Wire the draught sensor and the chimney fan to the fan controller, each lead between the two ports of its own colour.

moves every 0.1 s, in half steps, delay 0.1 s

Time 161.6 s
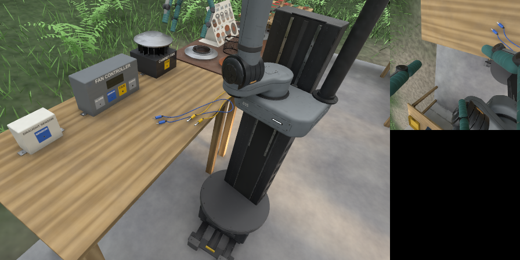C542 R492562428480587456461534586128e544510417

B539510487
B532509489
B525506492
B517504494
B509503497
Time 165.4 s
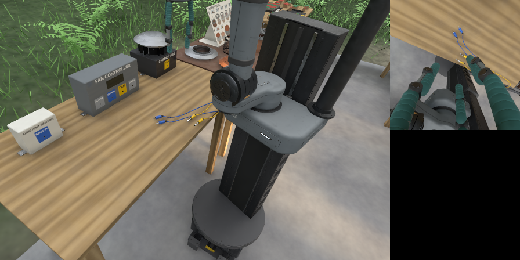C542 R491575438502600510437494578059e533510392

R532542571539466478500
R530544572534464478500
R525544570531464477500
R517546567526464480500
R513548562520464482500
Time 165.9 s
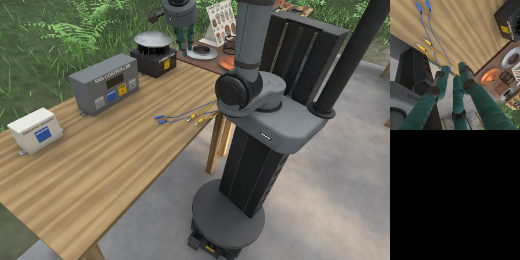C542 R498587457513588545413488548023e535510390

R508550558516464486500
R505554555512466488500
R498556549506468493500
R492558541500468496500
R489560534496470500500
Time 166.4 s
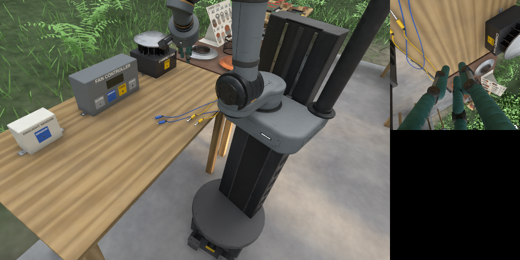C542 R499601473506580560401495515023e531510395

R485560526494470505500
R481562517488472508500
R479564507483472510500
R475564502480472513500
R474564496479472516500
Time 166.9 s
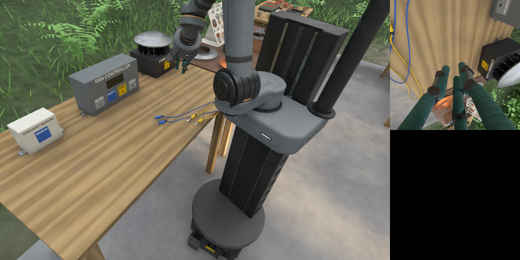C542 R494618479486585551401491487023e526512407

R474562485476474520500
R474562472470474522500
R474558452465472524500
R476554436461472526500e511534598
R480546430459474527500e518548595
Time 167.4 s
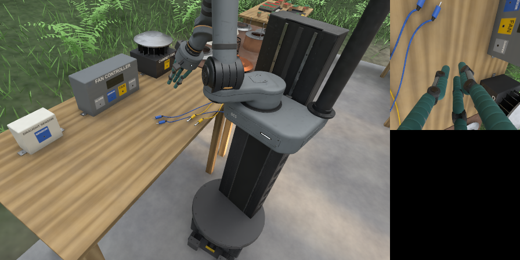C542 R486634473460589522411469467023e522515432

R484542430458474528500e523558601
R489540441457472530500e530576611
R493540455461470531500
R495542469470476522500
R493542484482486513500
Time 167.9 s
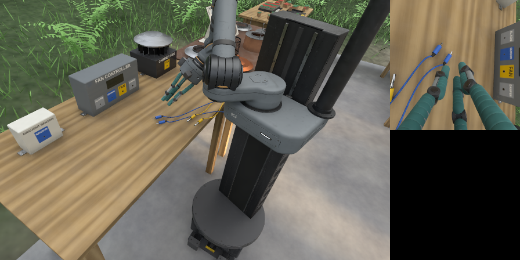C542 R482646456438575476434434465023e528533461

R494532492492494506500
R499520498496498502500
R500508500
hold
hold
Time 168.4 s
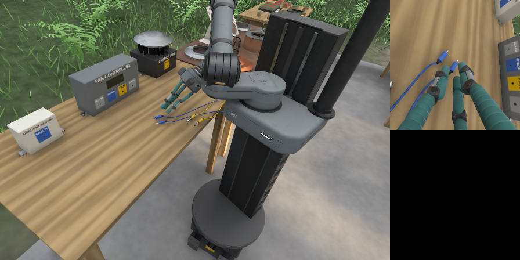C542 R481653454436568464441426467023e529545473

hold
R498502501
R496506502
R496508500500498500500
R495508498
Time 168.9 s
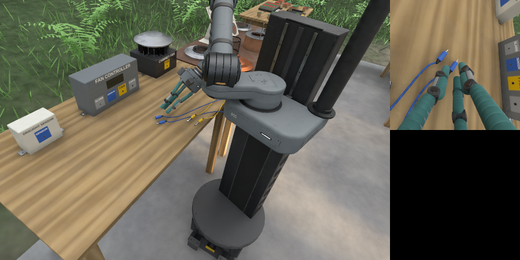C542 R480654454436568465440427467023e528545473

R494508496
R492508497
R493510499502498499500
R496510500
R496508500
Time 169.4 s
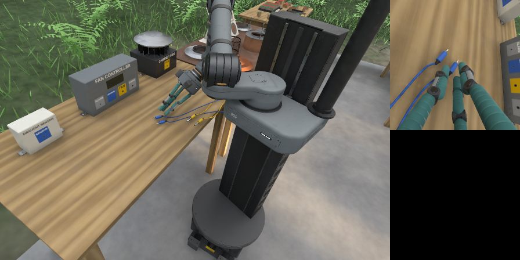C542 R478656453436568464441427466023e526547473

R493508499
R493508499
R495508498500498500500
R495508498
R493510499
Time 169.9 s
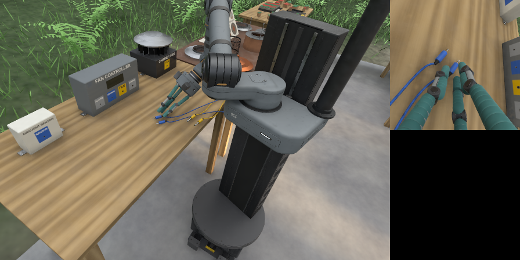C542 R477659453437568463441427465023e524550474

R493510499
R495508498
R497506497
R495506498
R496508500
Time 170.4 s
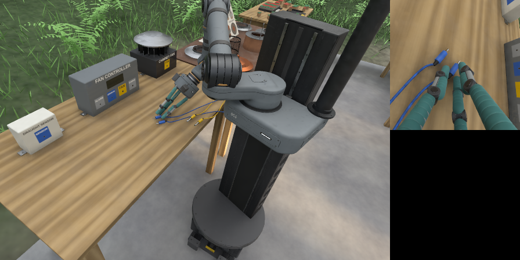C542 R475661452437568463441427465023e523552474

R500500500
hold
hold
hold
hold
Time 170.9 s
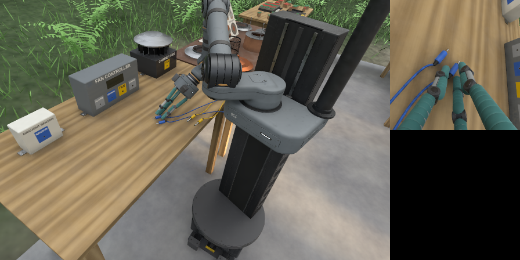C542 R475661452437568463441427465023e523552474

hold
R500502500
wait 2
R499504503500500500477
hold
R499504503
hold
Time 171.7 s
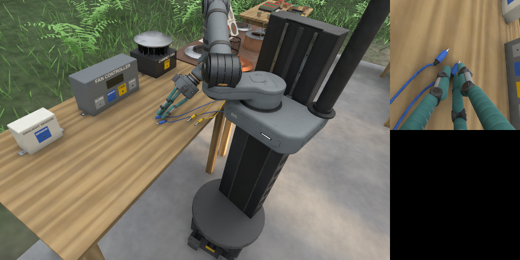C542 R475662453437568463441427465017e523553475

hold
hold
hold
hold
hold
hold
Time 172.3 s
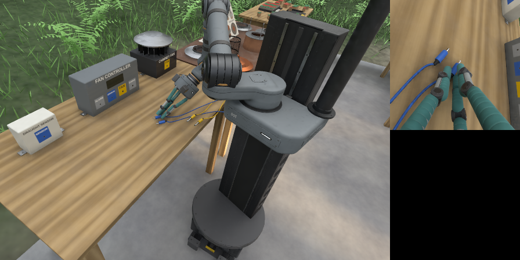C542 R475662453437568463441427465015e523553475

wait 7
R499498498
R497494499500502500500
R496480500500508500500
R491466500499514498500
R483456501501522497500
R474454501502528499500
